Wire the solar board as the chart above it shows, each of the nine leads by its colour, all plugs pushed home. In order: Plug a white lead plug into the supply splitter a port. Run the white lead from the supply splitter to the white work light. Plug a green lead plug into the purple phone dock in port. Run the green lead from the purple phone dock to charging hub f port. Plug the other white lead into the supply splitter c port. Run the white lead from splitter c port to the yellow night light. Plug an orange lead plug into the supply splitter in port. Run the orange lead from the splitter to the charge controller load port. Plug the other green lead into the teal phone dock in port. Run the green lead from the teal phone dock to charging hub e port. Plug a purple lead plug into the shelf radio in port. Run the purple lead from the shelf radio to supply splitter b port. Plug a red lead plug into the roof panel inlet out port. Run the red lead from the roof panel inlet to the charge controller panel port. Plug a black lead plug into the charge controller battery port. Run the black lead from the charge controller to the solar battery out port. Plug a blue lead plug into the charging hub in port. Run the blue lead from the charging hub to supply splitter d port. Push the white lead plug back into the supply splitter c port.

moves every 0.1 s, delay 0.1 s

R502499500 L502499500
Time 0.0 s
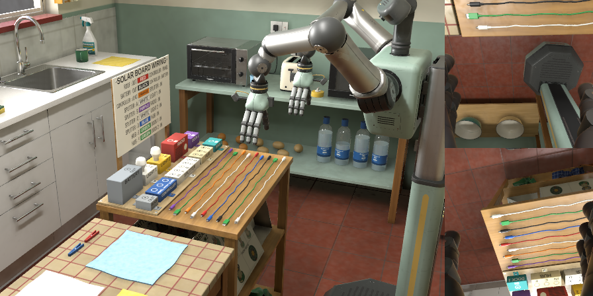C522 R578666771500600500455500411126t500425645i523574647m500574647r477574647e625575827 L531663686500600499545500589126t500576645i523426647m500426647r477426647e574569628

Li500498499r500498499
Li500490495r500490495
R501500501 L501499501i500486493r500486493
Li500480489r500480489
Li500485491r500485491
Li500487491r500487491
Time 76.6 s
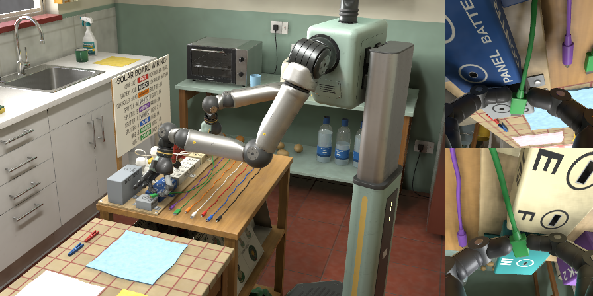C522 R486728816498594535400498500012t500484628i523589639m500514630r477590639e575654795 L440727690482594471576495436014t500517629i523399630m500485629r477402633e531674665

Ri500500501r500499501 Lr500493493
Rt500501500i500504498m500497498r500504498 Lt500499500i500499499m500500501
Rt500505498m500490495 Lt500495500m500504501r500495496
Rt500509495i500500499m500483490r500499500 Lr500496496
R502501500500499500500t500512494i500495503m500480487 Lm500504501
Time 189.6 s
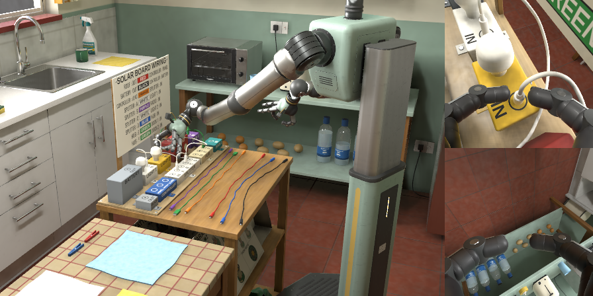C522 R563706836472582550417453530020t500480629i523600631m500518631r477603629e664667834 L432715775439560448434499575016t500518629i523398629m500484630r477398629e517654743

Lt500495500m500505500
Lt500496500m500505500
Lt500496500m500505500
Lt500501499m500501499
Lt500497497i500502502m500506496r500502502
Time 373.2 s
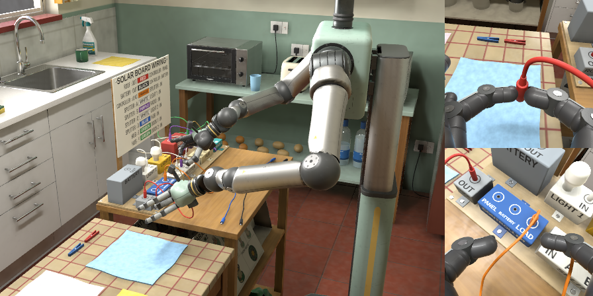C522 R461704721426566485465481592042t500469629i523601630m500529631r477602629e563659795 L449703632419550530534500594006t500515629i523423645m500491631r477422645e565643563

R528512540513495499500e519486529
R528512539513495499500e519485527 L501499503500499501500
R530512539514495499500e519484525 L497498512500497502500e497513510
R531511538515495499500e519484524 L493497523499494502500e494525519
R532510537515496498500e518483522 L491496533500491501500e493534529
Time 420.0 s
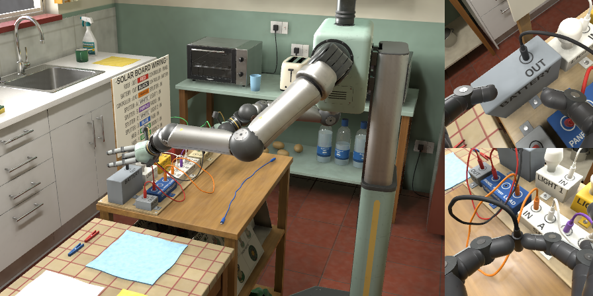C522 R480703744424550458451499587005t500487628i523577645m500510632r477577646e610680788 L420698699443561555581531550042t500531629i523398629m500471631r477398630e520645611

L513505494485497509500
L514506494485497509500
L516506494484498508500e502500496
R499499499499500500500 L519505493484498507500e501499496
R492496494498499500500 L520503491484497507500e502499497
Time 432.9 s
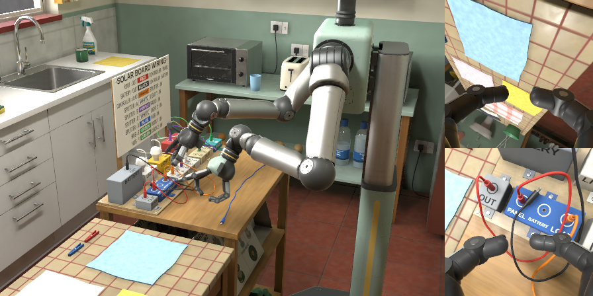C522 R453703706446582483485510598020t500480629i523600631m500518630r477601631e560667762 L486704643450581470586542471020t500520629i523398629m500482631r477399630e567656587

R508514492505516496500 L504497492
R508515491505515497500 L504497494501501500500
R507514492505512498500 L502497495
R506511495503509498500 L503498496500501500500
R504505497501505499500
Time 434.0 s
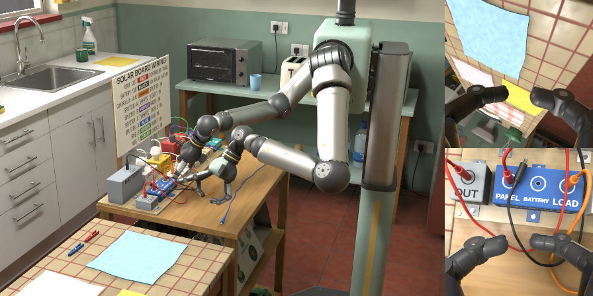C522 R457712702451586509518500598020t500480629i523600631m500518630r477601631e555662756 L487703638450582473585542469020t500520629i523398629m500482631r477399630e577658588

Re495496502
hold
R498503500503499502500
R493513497507497506500
R489519495511496510500
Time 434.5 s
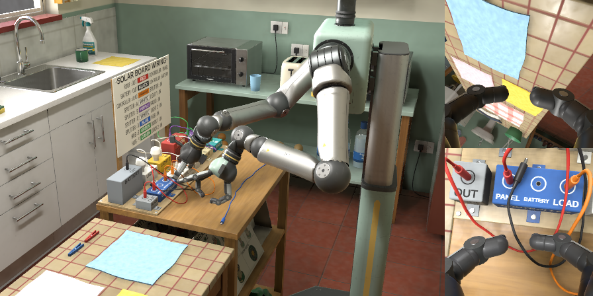C522 R457713701450586510517498598020t500480629i523600631m500518630r477601631e553661756 L487703638450582473585542469020t500520629i523398629m500482631r477399630e577658588

R488521496512496512500
R490520498510497510500
R495519500505498506500
R500515500
R502511501i500504496e499498493
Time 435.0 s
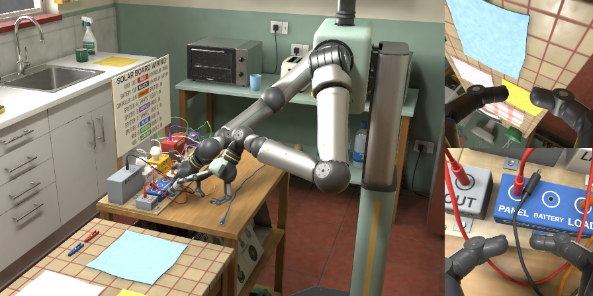C522 R450724700435573521513483598020t500480629i523601631m500518630r477600631e548655750 L487703637450582473585542469020t500520629i523398629m500482631r477399630e577658588

R502508501i500505495e498497495
hold
Ri500505495
Ri500503497
Ri500502498
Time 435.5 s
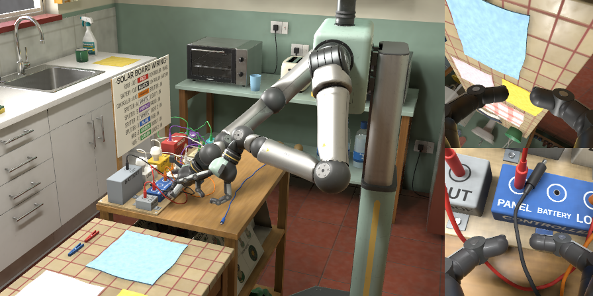C522 R451728700435573521513484598020t500480629i523603629m500518630r477601631e548654749 L487703638450582473585542469020t500520629i523398629m500482631r477399630e577658588

Ri500501499
R501500501
R501502501i500501499
R502503501t500503500i500500499m500497500r500502498
Rt500505500m500495500
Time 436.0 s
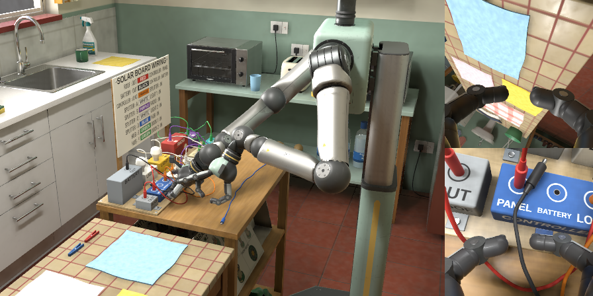C522 R450729700435573521513484598020t500480629i523603629m500518630r477601631e548654749 L487703638450582473585542469020t500520629i523398629m500482631r477399630e577658588

Ri500501499
Rt500504500i500502498m500495500
R501499501t500503500m500495500
Rt500503500m500495500
Rt500504500m500495500
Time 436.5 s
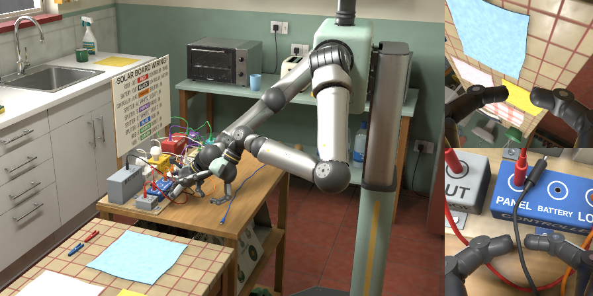C522 R451729700435573521513484598009t500485629i523600632m500512631r477600632e548654749 L487703638450582473585542469020t500520629i523398629m500482631r477399630e577658588

Rt500504500m500495500
Rt500504500m500495500
Rt500504500m500495500
Rt500505500m500495500
Rt500505499m500494499
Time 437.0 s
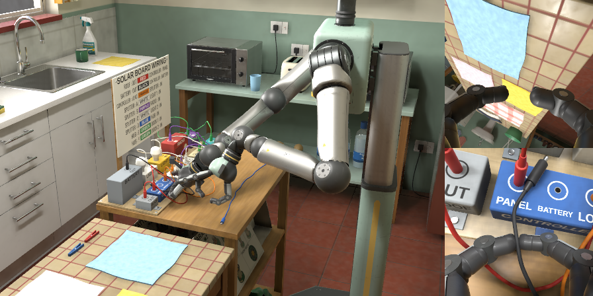C522 R451729700435573521513484598000t500489630i523600632m500506631r477600632e548654749 L487703638450582473585542469020t500520629i523398629m500482631r477399630e577658588

R501497501t500504497m500494496r500502498
R501495501t500507494i500499500m500488492r500499500
R501492501t500510493i500496503m500485490r500496503
R501488501i500494505r500494504
R501488501i500495504r500495503
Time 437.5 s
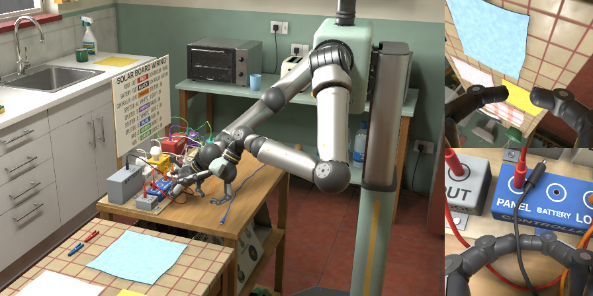C522 R451728700435573521513484598000t500490630i523598634m500506631r477597634e548654750 L487703638450582473585542469020t500520629i523398629m500482631r477399630e577658588

R501493501i500497502r500497502
Ri500497502
hold
Ri500497502r500502498
R506496500
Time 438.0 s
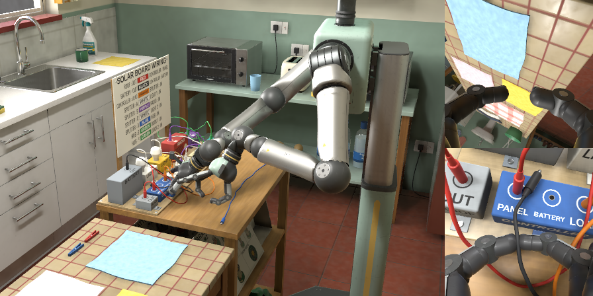C522 R451725700435573521513484598000t500490630i523590639m500506631r477587642e548654751 L487703638450582473585542469020t500520629i523398629m500482631r477399630e577658588

R515490499500498500500e507510512
R521489498500494500500e511515519
R524492498500491500500e512515523
R524494498500490500500e512513524
R524496498500489500500e511510524
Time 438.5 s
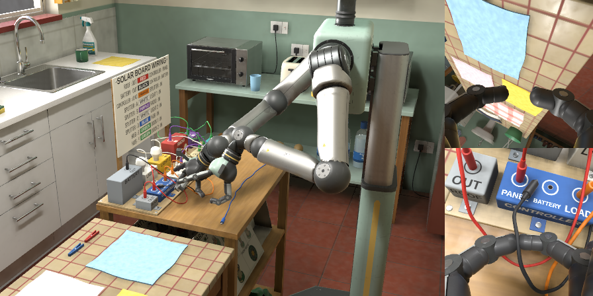C522 R457721699434573517507484598000t500490630i523587641m500506631r477584643e552660760 L487703638450582473585542469020t500520629i523398629m500482631r477399630e577658588

R522497498500488500500
R520499499500487499500
R519500500500487499500
R518500500500487499500
R519500500500487499500
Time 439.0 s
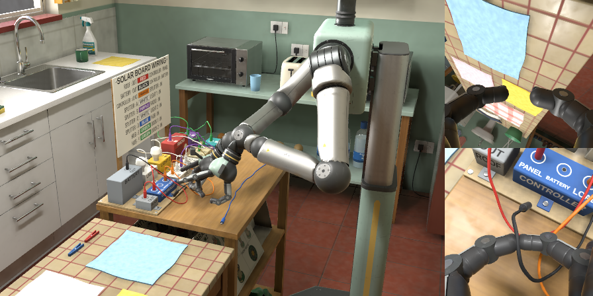C522 R470720698433574500482484597000t500490630i523587641m500506631r477584643e558665773 L487703638450582473585542469020t500520629i523398629m500482631r477399630e578658588

R518500499500487499500
R517501500500486498500e510503515
R515503501501484498500
R512504501501483499500r500505497
R512505501500482499500
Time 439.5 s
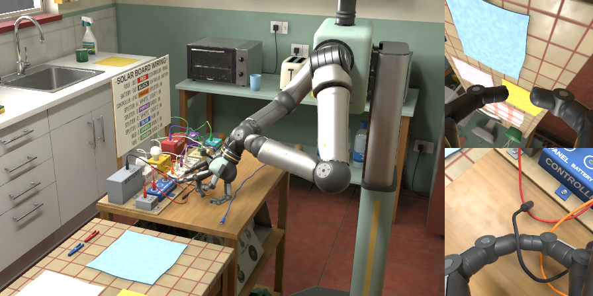C522 R478721697437576485459484590000t500490630i523587641m500506631r477584643e564667782 L487703638450582473585542469020t500520629i523398629m500482631r477399630e578658588

R513504501500481499500
R514504502501482499500
R512504502501482499500e498495511
R509505502501483498500e494493510
R506506503501483498500
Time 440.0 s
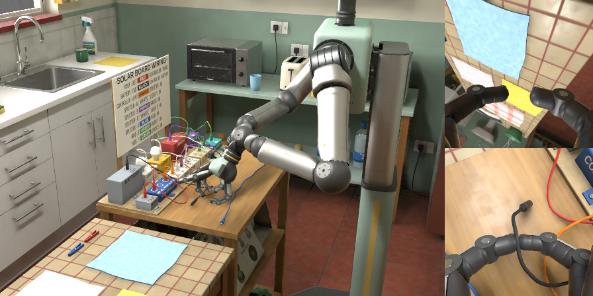C522 R486725697448578465429483568000t500490630i523587641m500506631r477589640e566666789 L487703638450582473585542469020t500520629i523398629m500482631r477399630e578658588

R506505503501484499500
R506504502501484499500
R507505502501483499500
R505504502500486499500
hold
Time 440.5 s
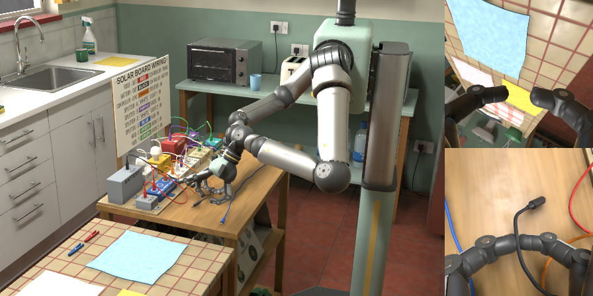C522 R489728697463580453411484542000t500490630i523587641m500506631r477589640e563663792 L487703638450582473585542469020t500520629i523398629m500482631r477399630e578658588

R502499501500499500500
hold
hold
hold
hold
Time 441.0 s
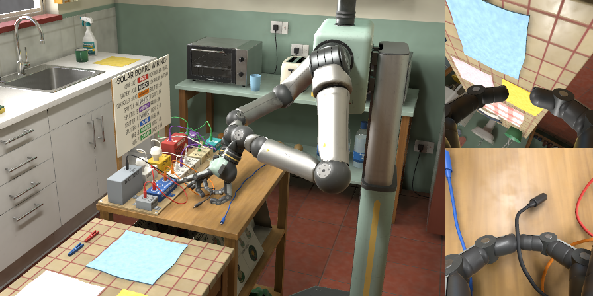C522 R490729698467580451408484537000t500490630i523587641m500506631r477589640e562662793 L487703638450582473585542469020t500520629i523398629m500482631r477399630e578658588

hold
R503501497501493501500
R506503494502486502500e487492496
R507504493503484502500
R507504494503485501500
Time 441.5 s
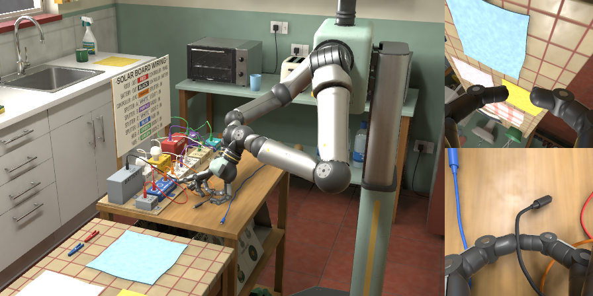C522 R491729696471581449405483527000t500490630i523587641m500506631r477589640e560661792 L487703638450582473585542469020t500520629i523398629m500482631r477399630e578658588

R505506494502487501500
R504508496502490501500
R504508496502491501500
R503508496502492501500t500509494
R502505498502495501500t500505496i500504497m500492494r500503497
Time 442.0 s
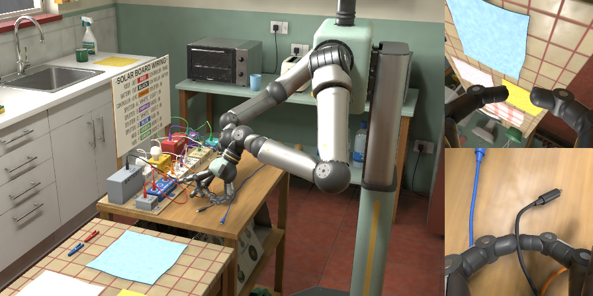C522 R493734693481583447402480504000t500490630i523587641m500506631r477589640e554658788 L487703638450582473585542469020t500520629i523398629m500482631r477399630e578658588

Rt500496498i500507495m500503498r500508494
R501499501500500500500t500491499i500513490m500511499
Rt500490500i500512490m500513500r500514488
Rm500511501
Ri500505496m500505501r500509492
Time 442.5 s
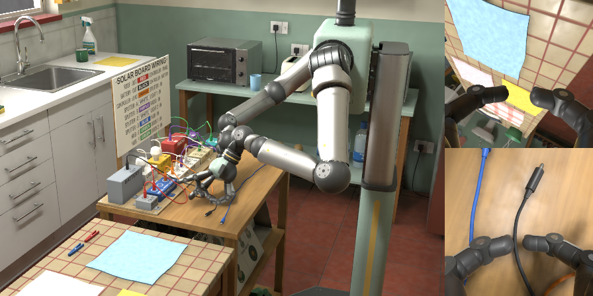C522 R494735693483583448402479499012t500484628i523598633m500513630r477594636e553657786 L487703638450582473585542469020t500520629i523398629m500482631r477399630e578658588

Rr500505495
R501497500r500502498
R501489500r500502498
R501480501
R501472501t500501500r500502498
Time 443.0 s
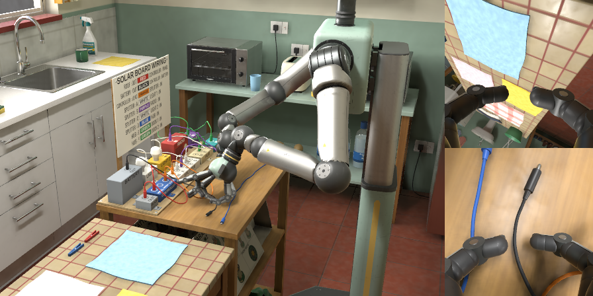C522 R493733692483583448402480499021t500480629i523603629m500518630r477597634e553657787 L487703638450582473585542469020t500520629i523398629m500482631r477399630e578658588

R502470501e493490507
R501480501
R501492500
hold
hold
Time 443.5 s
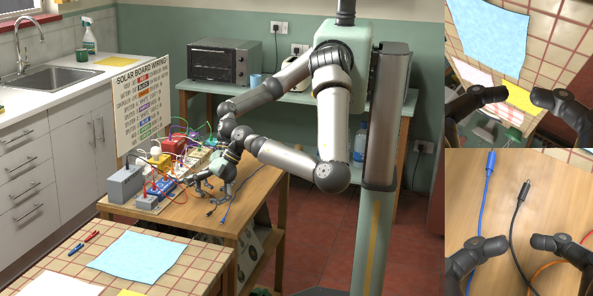C522 R494723693483583448402479499020t500481629i523603629m500519630r477595635e551654790 L487703638450582473585542469020t500520629i523398629m500482631r477399630e578658588

hold
hold
hold
R501499501
hold
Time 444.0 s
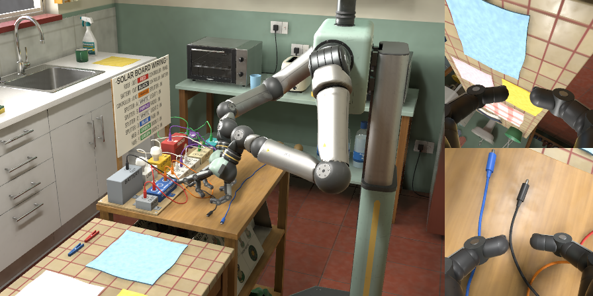C522 R494723693483583448402480499020t500481629i523603629m500519630r477595635e551654789 L487703638450582473585542469020t500520629i523398629m500482631r477399630e578658588

hold
hold
hold
hold
hold
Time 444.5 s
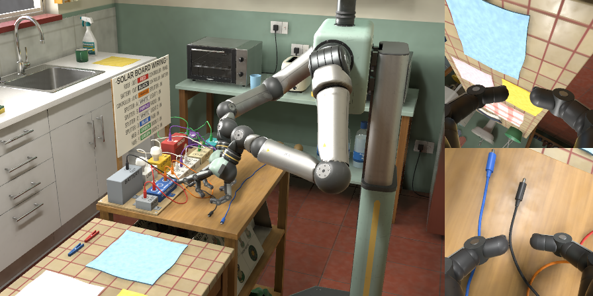C522 R494723693483583448402480499020t500481629i523603629m500519630r477595635e551654789 L487703638450582473585542469020t500520629i523398629m500482631r477399630e578658588

hold
hold
hold
hold
hold
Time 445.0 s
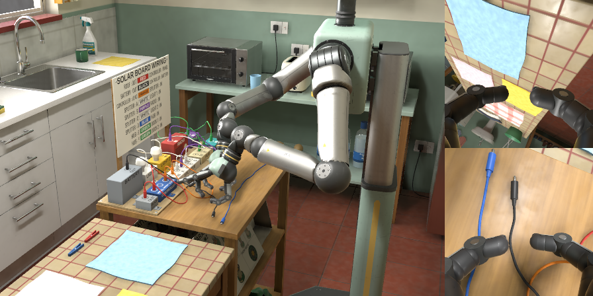C522 R493723693483583448402480499020t500481629i523603629m500519630r477595635e551654789 L487703638450582473585542469020t500520629i523398629m500482631r477399630e578658588

hold
hold
hold
hold
hold
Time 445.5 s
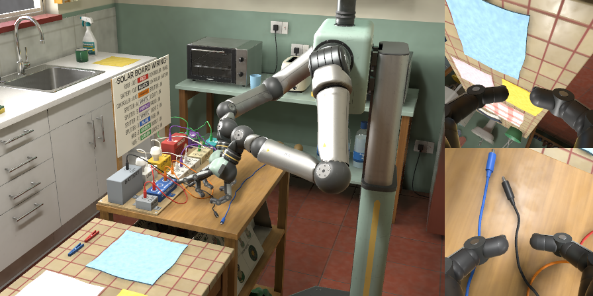C522 R494723693483583448402480499020t500481629i523603629m500519630r477595635e551654789 L487703638450582473585542469020t500520629i523398629m500482631r477399630e578658588

R502499502500501501500
R504497510501503504500
R507495519503507507500
R510494528504509509500
R513493535506510511500
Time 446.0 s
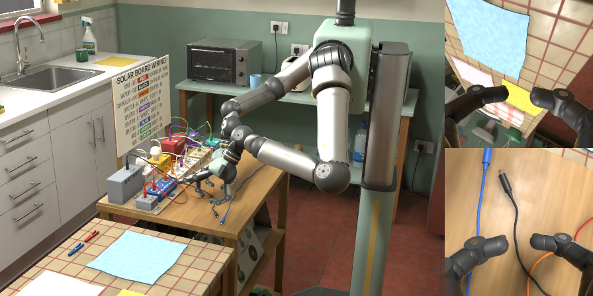C522 R495722697476583451403474504020t500481629i523603629m500519630r477595635e555655795 L487703638450582473585542469020t500520629i523398629m500482631r477399630e578658588

R515494539507511512500e527500534
R517495540508511511500e526498532
R518496541510512510500e525497528
R518496543511512509500e523495526
R519496543511512507500e520493523
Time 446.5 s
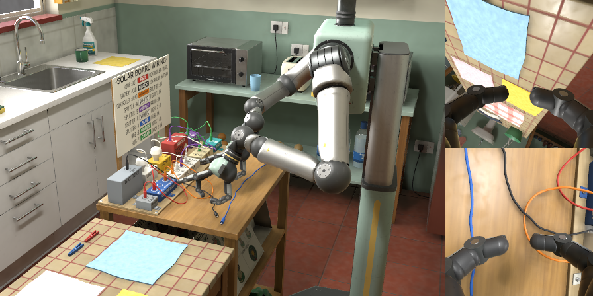C522 R502719718451582470413454518020t500481629i523603629m500519630r477595635e569655812 L487703638450582473585542469020t500520629i523398629m500482631r477399630e578658588

R520498544512512505500e516491520
R519498544512512503500e512490517
R519497544512513502500 L501500502
R519497543513513500500 L502504510500500498500
R519497544513512499500 L503509519500501496500
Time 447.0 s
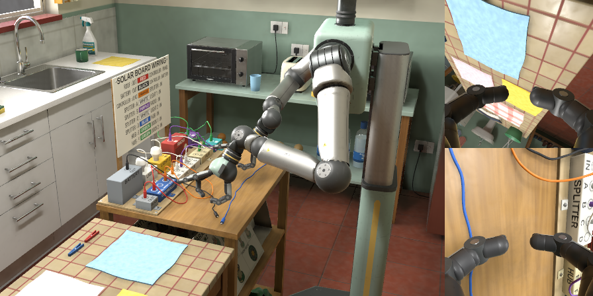C522 R512717743440580501423442525020t500481629i523603629m500519630r477595635e578650823 L487703638450582473585542469020t500520629i523398629m500482631r477399630e577658588

R519498543512512497500 L504512526500501495500
R519498544512513495500 L503513531499500494500
R520498544512513493500 L502514533499500495500
R519497542511512493500 L502514533499500496500
R519498542510512492500 L502515532498500496500
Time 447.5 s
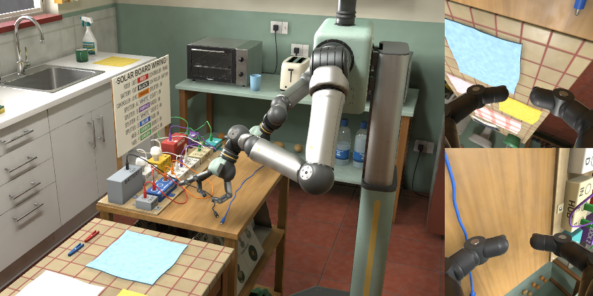C522 R522716768450580532424441529020t500481629i523603629m500519630r477595635e596657825 L488710652457586472588534468020t500520629i523398629m500482631r477399630e566664596

R518497541509512490500 L501515531497500496500
R518497540508512489500 L501517531497500496500
R518497538507512489500 L502518530496501497500
R516496536506511488500 L501520529495502498500
R515496532505511488500 L500521525495502498500
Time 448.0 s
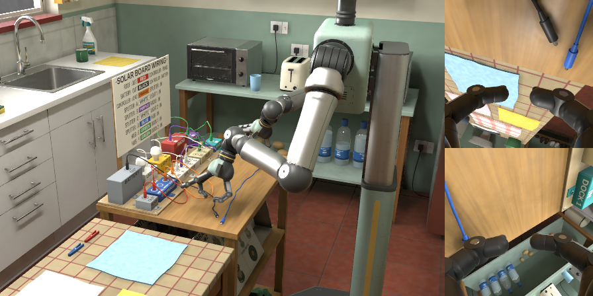C522 R533714791476581553422451538020t500481629i523603629m500519630r477595635e612662822 L489720669463587466591526466020t500520629i523398629m500482631r477399630e553669610

R512496525504509490500 L501518519496502499500
R508497516502506493500 L501513513497501500500
R505498508501504496500 L501507506
L501502501500501500500
hold
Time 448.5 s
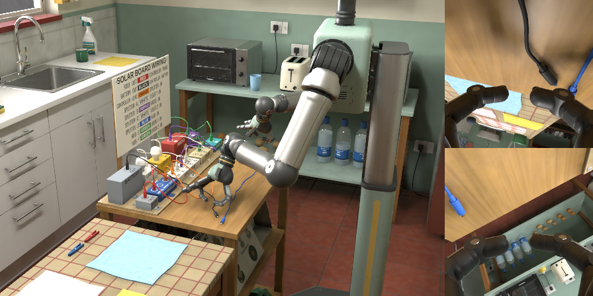C522 R539713803497581559421463548020t500481629i523603629m500519630r477595635e616665818 L489728678463584460590521462020t500520629i523398629m500482631r477399630e546670619

hold
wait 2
R500500499
L500500499
hold
hold
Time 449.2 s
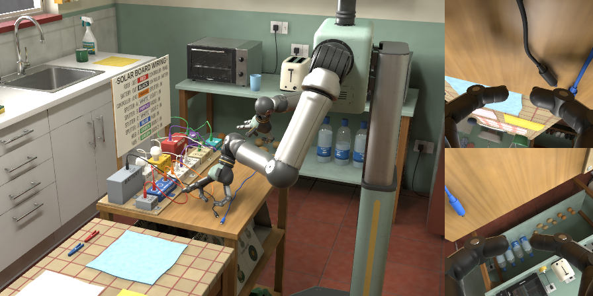C522 R539713803498580559421462548020t500481629i523603629m500519630r477595635e616665817 L489729678463584461590521462020t500520629i523398629m500482631r477399630e546670619

R501499499 L501499500
hold
L502500499500496500500
L503502497500490500500
L504503497500486500500
L504502496500485500500
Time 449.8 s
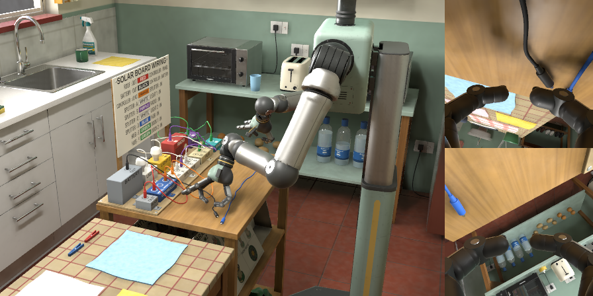C522 R539713803497580559421462548020t500481629i523603629m500519630r477595635e616665817 L489730677467585458593521471020t500520629i523398629m500482631r477399630e546671621

L504502496500484500500
L504503496500484500500
L505503496500485500500
L504503496500485500500
L504503496500484500500
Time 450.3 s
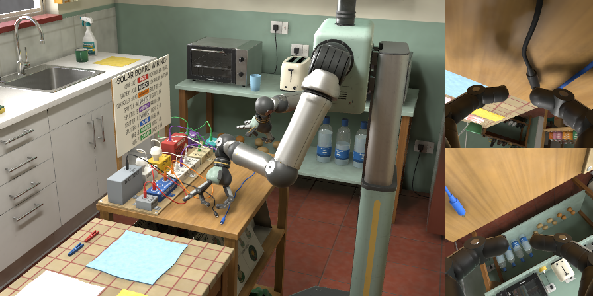C522 R539713803497580559421462548020t500481629i523603629m500519630r477595635e616665817 L491731676480585451598521496020t500520629i523398629m500482631r477399630e547673626

L505503496500485500500
L503506497500489500500
L502511499500495500500
L501512499
L501510499500500500500
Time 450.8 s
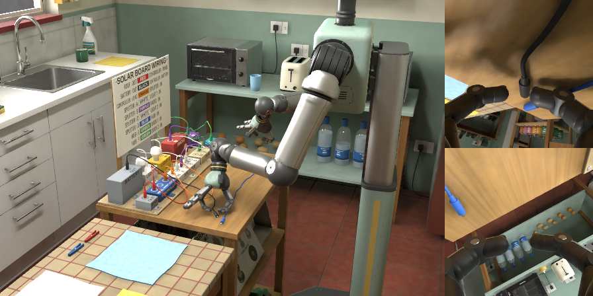C522 R539713803498580559421462548020t500481629i523603629m500519630r477595635e616665817 L493736674492585448596521519020t500520629i523398629m500482631r477399630e548675631

L501506500
hold
hold
hold
L500504499t500502502
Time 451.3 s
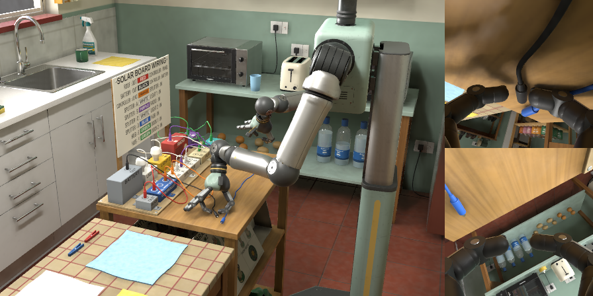C522 R539713803497580559421462548020t500481629i523603629m500519630r477595635e616665817 L493737674493585448596520519019t500519627i523398629m500482631r477399630e548675632

Lt500498502m500503500
Lt500496502m500505500
hold
Lm500505500
Lt500497501m500505500
Lm500505500
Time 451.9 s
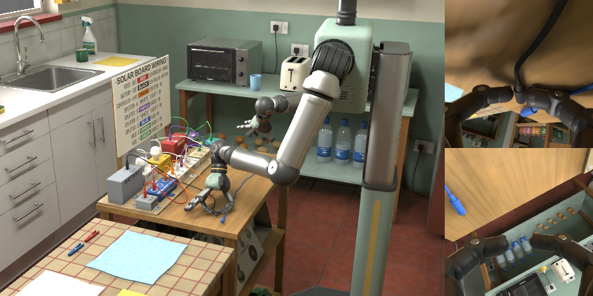C522 R539713803497580559421462548020t500481629i523603629m500519630r477595635e616665817 L494737674493585448596519519010t500515628i523398629m500488631r477399630e548675632

Lt500497501m500505500
R500499499 Lt500500501i500501501m500503498r500499499
Lt500499500i500505504m500506497r500502502
Lt500498500i500506505r500505504
L499503498i500506505r500506505
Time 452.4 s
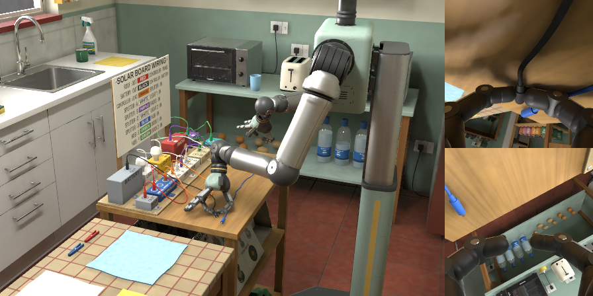C522 R539713803497580559421462548020t500481629i523603629m500519630r477595635e616665817 L493737675492585448596520519007t500514627i523400631m500490631r477400632e548675632

Li500506505r500505504
Li500506505r500505504
L499501498i500507505r500503502
L499499498
L500498498
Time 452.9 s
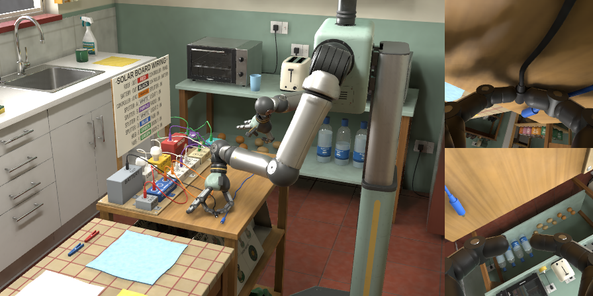C522 R539713803497580559421462548020t500481629i523603629m500519630r477595635e616665817 L493737675492585448596520519006t500514628i523408638m500490631r477406637e548675632

L500497498i500503502
L501495499m500504498
L501492500t500498499i500501500r500495496
L501490500i500499499r500494496
L500488499i500498498
